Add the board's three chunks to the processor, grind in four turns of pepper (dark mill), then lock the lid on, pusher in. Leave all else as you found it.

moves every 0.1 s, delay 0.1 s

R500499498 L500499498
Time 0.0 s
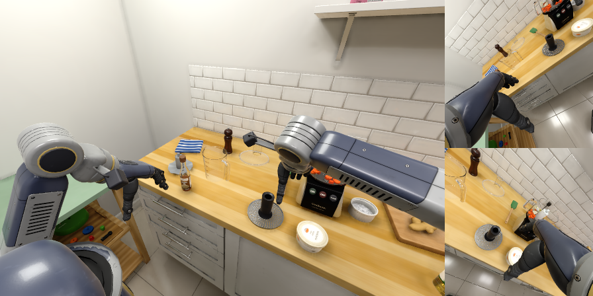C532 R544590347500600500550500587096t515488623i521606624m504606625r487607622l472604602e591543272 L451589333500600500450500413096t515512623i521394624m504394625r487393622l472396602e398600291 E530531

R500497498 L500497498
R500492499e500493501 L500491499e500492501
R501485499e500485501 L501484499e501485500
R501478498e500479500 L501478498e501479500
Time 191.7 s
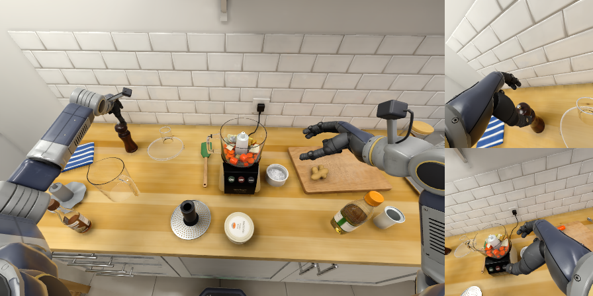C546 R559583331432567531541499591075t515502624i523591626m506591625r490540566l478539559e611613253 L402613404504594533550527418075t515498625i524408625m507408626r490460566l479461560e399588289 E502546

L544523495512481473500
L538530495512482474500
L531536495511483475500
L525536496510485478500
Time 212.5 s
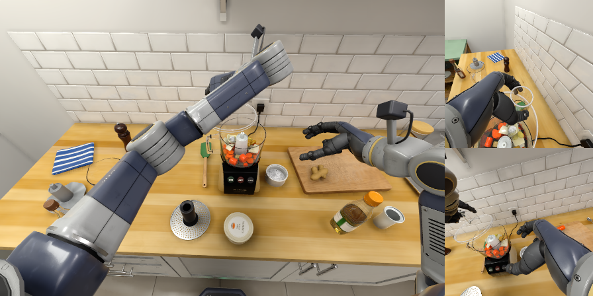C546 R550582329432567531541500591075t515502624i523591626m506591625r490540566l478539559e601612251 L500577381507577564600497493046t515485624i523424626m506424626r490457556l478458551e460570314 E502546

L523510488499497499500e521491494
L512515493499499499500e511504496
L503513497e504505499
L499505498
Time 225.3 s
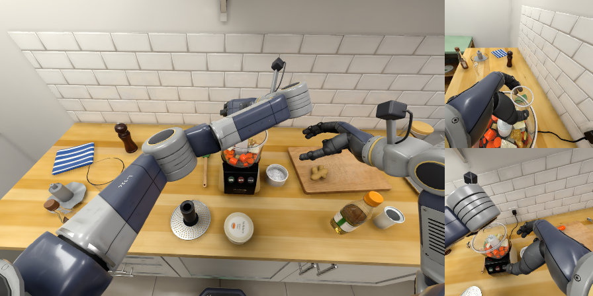C546 R550582329432567531541500591075t515502624i523591626m506591625r490540566l478539559e602612251 L509591377501573568600501498046t515485625i523424625m506423625r490457556l478458551e468572311 E502546

hold
hold
hold
hold
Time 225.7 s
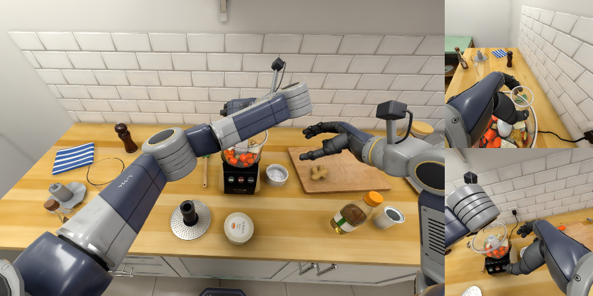C546 R550582329432567531541500591075t515502624i523591626m506591625r490540566l478539559e602612251 L509591377501573568600501498046t515485625i523424625m506423625r490457556l478458551e468572311 E502546

hold
hold
hold
hold
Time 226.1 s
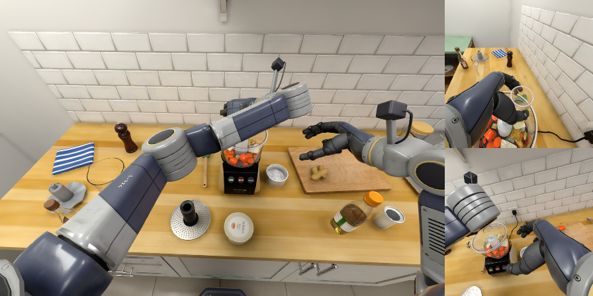C546 R550582329432567531541500591075t515502624i523591626m506591625r490540566l478539559e602612251 L509591377501573568600501498046t515485625i523424625m506423625r490457556l478458551e468572311 E502546

hold
hold
hold
hold
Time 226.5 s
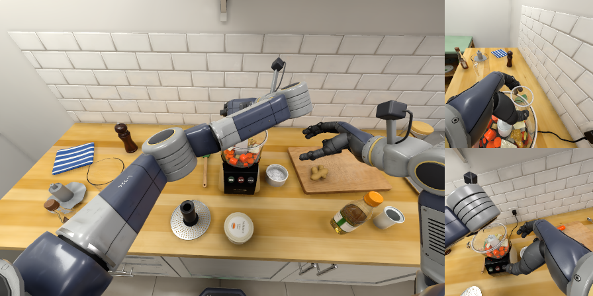C546 R550582329432567531541500591075t515502624i523591626m506591625r490540566l478539559e602612251 L509591377501573568600501498046t515485624i523424625m506423625r490457556l478458551e468572311 E502546

hold
hold
hold
hold
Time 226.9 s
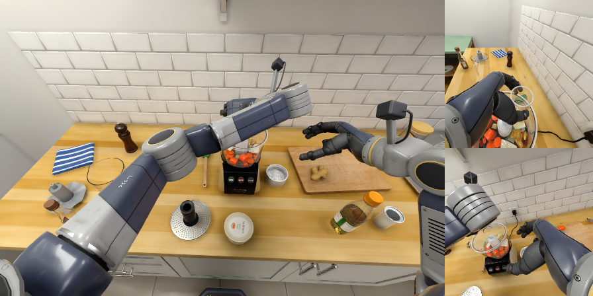C546 R550582329432567531541500591075t515502624i523591626m506591625r490540566l478539559e602612251 L509591377501573568600501498046t515485625i523424625m506423625r490457556l478458551e468572311 E502546

hold
hold
hold
hold
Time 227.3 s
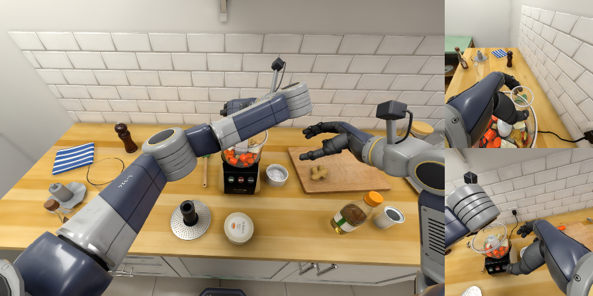C546 R550582329432567531541500591075t515502624i523591626m506591625r490540566l478539559e602612251 L509591377501573568600501498046t515485625i523424625m506423625r490457556l478458551e468572311 E502546

hold
hold
hold
hold
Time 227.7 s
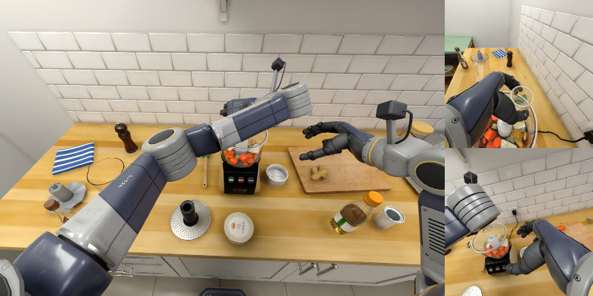C546 R550582329432567531541500591075t515502624i523591626m506591625r490540566l478539559e602612251 L509591377501573568600501498046t515485625i523424625m506423625r490457556l478458551e468572311 E502546

hold
hold
hold
hold
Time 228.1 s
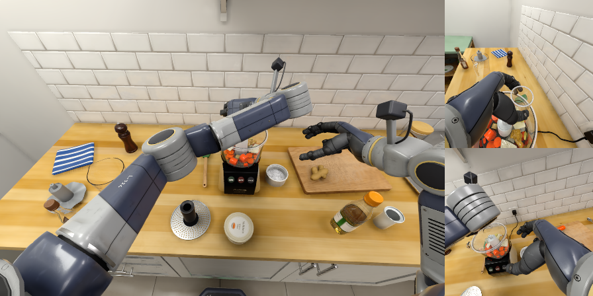C546 R550582329432567531541500591075t515502624i523591626m506591625r490540566l478539559e602612251 L509591377501573568600501498046t515485625i523424625m506423625r490457556l478458551e468572311 E502546

hold
L500501499
L500503499
Lt506471493i498516496
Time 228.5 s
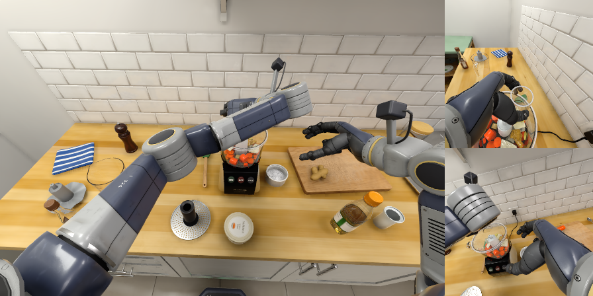C546 R550582329432567531541499591075t515502624i523591626m506591625r490540566l478539559e602612251 L509591377501573568600501498045t515485624i523424625m506423625r490457556l478458551e468572311 E502546

L500502499499500500500
L500502499499503500500
L501502499500506500500
L503502500500510500500
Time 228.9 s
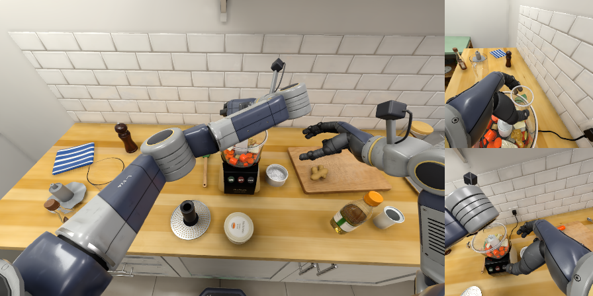C546 R550582329432567531541500591075t515502624i523591626m506591625r490540566l478539559e601612252 L509591377503573568600501494045t516484624i523424625m506423625r490457556l478458551e467572312 E502546

L505502501500513499500t503472494
L506502502499515499500
L507502502499516499500e482503504
L508502501500516499500e481501504
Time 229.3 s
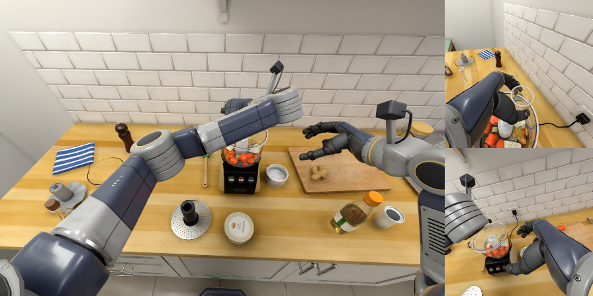C546 R559583331432567531541499591075t515502624i523591626m506591625r490540566l478539559e611613254 L520593379516573566597501476045t517484625i523424625m506424625r490457556l478458551e470576315 E502546

L508502501500516500500t501471494i499516497e482505502
L508501500499516500500e482506501
L509501500499516499500e482505501
L509501500500514499500e485503501
